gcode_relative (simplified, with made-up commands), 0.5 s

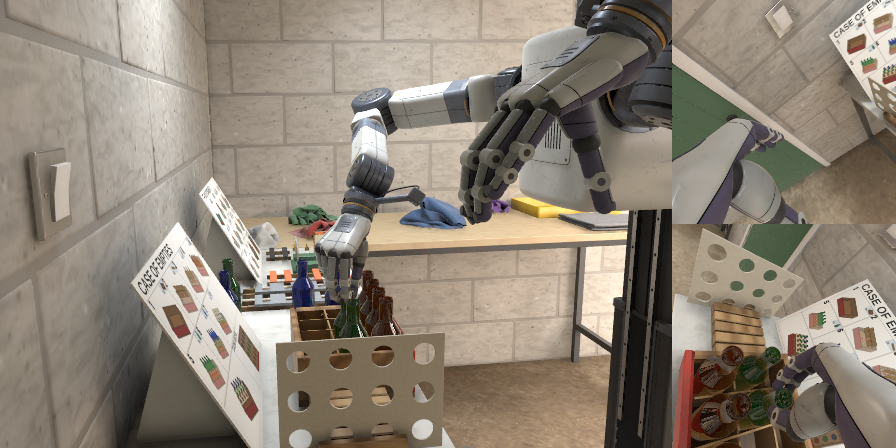R 441 -78 156, 3 0 -100, 61 79 2, 16, tips 16 31 124, 24 61 125, 7 62 126, -10 43 56, -22 42 51. L 349 430 390, 0 0 -100, -100 0 0, 96, tips 15 12 123, 21 -106 124, 4 -106 125, -13 -107 122, -28 -104 102. Base. Camera 580 895 467, -12 -97 -19, -99 13 -2

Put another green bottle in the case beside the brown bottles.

T1 G91 G1 X0.2 Y0.2 Z-0.7 A0.0 B0.0 C0.0 S32.3
T1 M100 (thumb) -0.7 -21.4 4.6
T1 M100 (index) 1.0 14.1 2.5
T1 M100 (middle) 0.4 16.0 3.4
T1 M100 (ring) 0.2 -0.6 3.2
T1 M100 (little) -0.3 -0.7 2.3
